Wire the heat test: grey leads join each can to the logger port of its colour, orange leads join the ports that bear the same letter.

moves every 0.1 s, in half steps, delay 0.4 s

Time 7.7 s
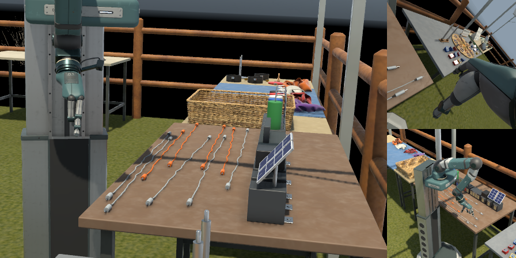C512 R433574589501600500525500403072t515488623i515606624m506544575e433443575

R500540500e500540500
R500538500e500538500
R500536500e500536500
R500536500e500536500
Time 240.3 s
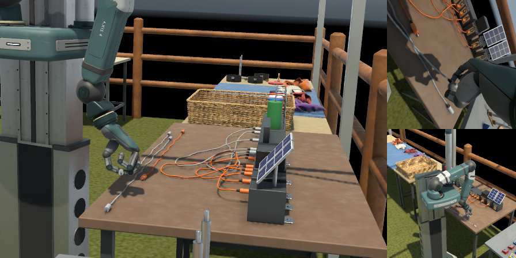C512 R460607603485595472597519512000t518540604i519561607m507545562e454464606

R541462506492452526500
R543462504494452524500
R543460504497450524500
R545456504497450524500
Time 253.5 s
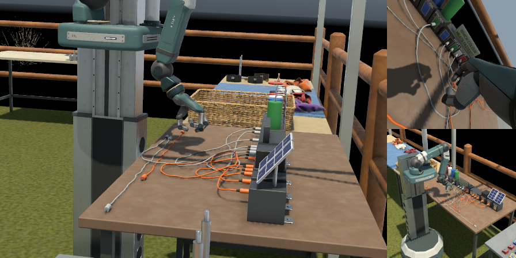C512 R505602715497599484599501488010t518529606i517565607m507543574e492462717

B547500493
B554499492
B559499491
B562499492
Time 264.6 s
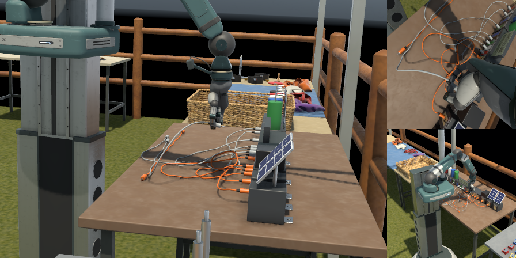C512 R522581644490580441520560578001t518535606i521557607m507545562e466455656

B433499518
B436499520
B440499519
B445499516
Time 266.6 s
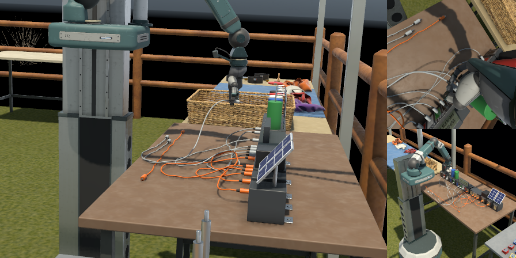C512 R542581750501580440506560580001t519535606i521557607m507545562e485455752

R503518494
R505542488500502500500
R508564483500504500500
R509580478500506500500
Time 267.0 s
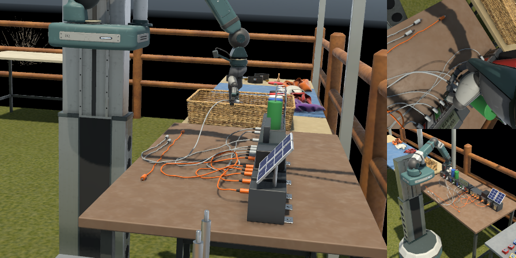C512 R542581750501580440506560580001t519535606i521557607m507545562e485455752

R513598471500506500500t502510496i500489493
R519608468500506500500t503513494i501487491
R531600469501506499500t503515492i501485489
R541580473500504497500t502517491i502484488
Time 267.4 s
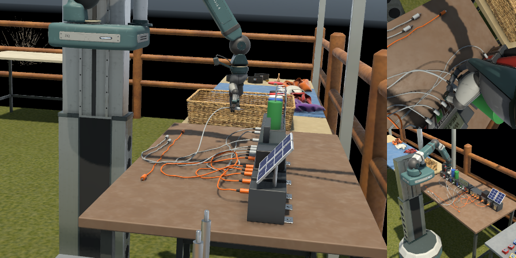C512 R543589748500580440507560580001t519535606i521557607m507545562e488462751

R538546483t501519489i504483487
R528518493t501521488i504481486
R518504498t501519489i504482487
R511502500500502500500t500515492i503485490m500501499
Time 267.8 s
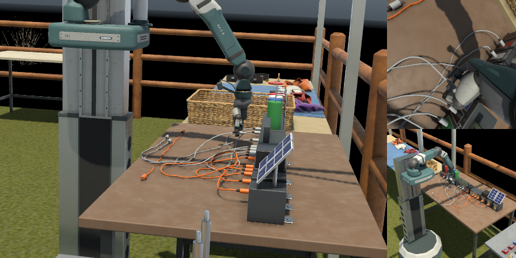C512 R548611742496580440511560579001t521535606i519556606m507545562e492484747

Rt499511495i502488492
Rt499507497i502491494
R500498500t499508497
Rt500509496m500500501
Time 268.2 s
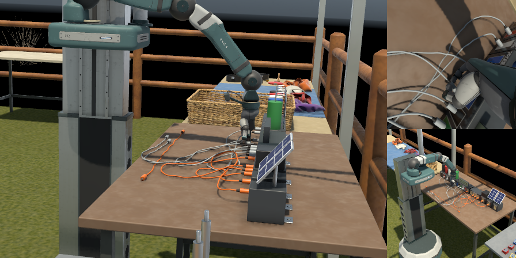C512 R554617739496580440512560579000t521536606i519557607m507545562e492497745

hold
hold
hold
hold
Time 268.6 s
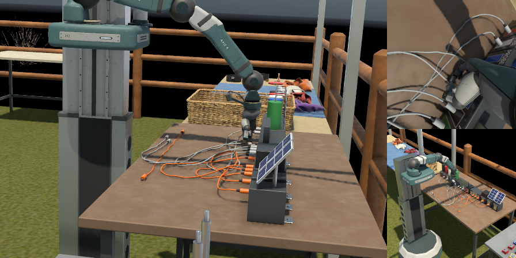C512 R555617739496580440512560579002t520535607i520557607m507546561e492498745

hold
hold
hold
hold
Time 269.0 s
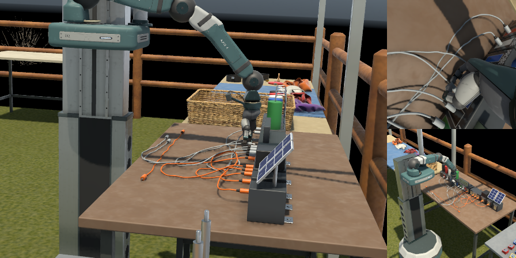C512 R555617739496580440512560579002t520534607i519557607m507546562e492498745

hold
R485492502500498500500
R468482505500496500500
R462458506500492500500t499511494i501490494m500499501
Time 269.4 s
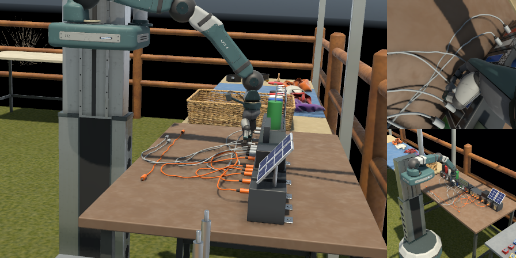C512 R555617739496580440512560579002t520534607i519557606m507546562e492498745

R463434507500490503500t500513493i502488493
R466416507499490504500t500516491i503486491
R469410507499490504500t501518490i504484489
R476426505500492503500t501520488i504483487
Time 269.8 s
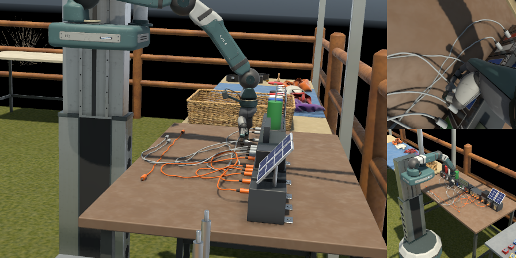C512 R551615740497580440510560580002t520534607i519557606m507546562e493492746

R483450503500494503500t501521486i505481485
R493474502t500519488i504482487
Rt500515492i504485490m500501499
Rt499511495i503488492m500501498
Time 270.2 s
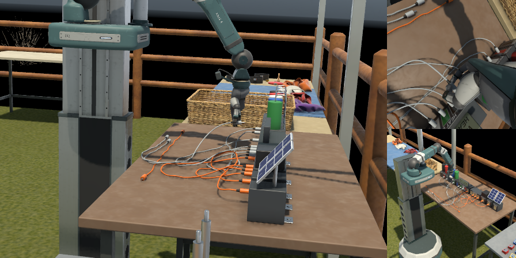C512 R544597741501580440503560580000t520535606i519557607m507545563e491471747

Rt498508496i502491494
hold
Rm500500501
hold
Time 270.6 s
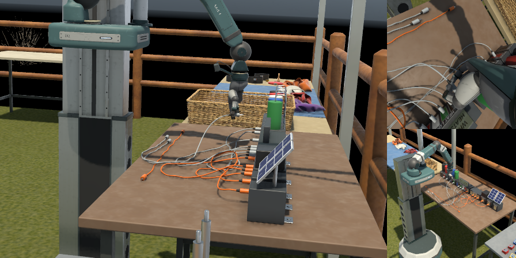C512 R543592741501580440501560580000t520536606i519557607m507545562e489464747

R500508500e500508500
R500524500e500524500
R499538501e500536500
R500542500e500540500
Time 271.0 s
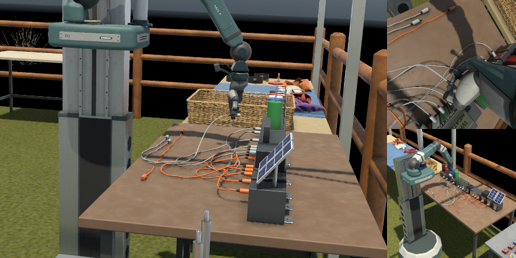C512 R543592741501580440501560580002t519535606i519557607m507546562e489465747

R500534500e499536499
R499520499e497522500
hold
hold
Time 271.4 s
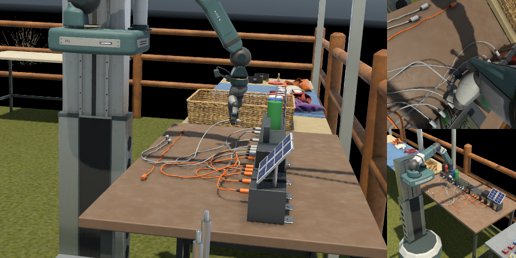C512 R543598742501580440501560580002t519535606i519557607m507546562e489469747

hold
hold
hold
R506518500
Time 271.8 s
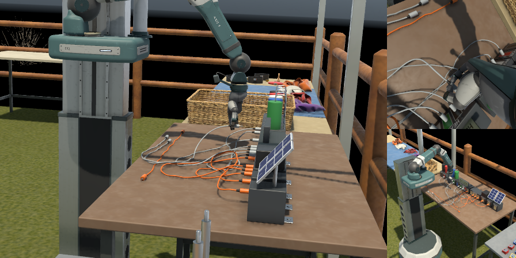C512 R542602741501580440501560580002t519535606i519557607m507546562e489475747

R511536500
R520550496500502500500
R530556495
R539550493500502500500t500510495i502489493m500499500
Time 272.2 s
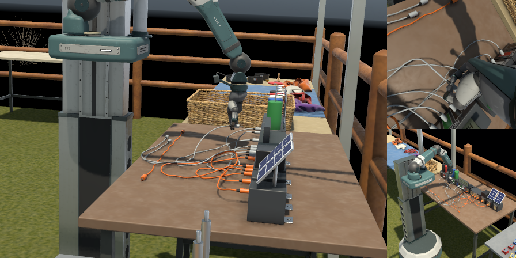C512 R543602741501580440501560580002t518535606i519557607m507546562e489475747

R545538493t501512494i503487492
R535522495500502497500t501515492i503485490
R523510496t501517490i504483488
R513502498t501516491i504484489
